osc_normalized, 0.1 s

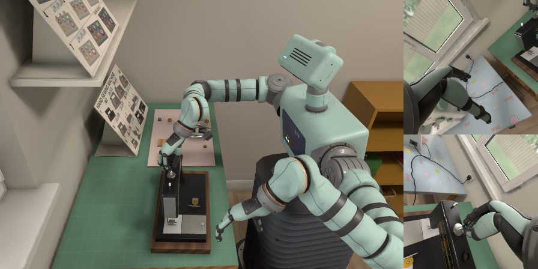R 541 32 265, 0 0 -100, 91 41 0, 6, tips 13 30 104, 20 48 105, 6 48 105. L 413 363 343, 0 0 -100, -100 0 0, 81, tips 13 10 103, 18 -89 104, 3 -90 105. Base. Camera 604 809 966, -16 -79 -59, -98 18 3

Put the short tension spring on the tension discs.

[-0.001, 0.000, -0.012, 0.000, 0.000, 0.000, 1.00, 0.000, 0.000, 0.000, 0.000, 0.000, 0.000, 0.000, 0.000, 0.000, 0.000, 0.000, 0.000, 0.000, 0.000, 0.000, -1.00, 0.000, 0.000, 0.000, 0.000, 0.000, 0.000, 0.000, 0.000, 0.000, 0.000, 0.000, 0.000]
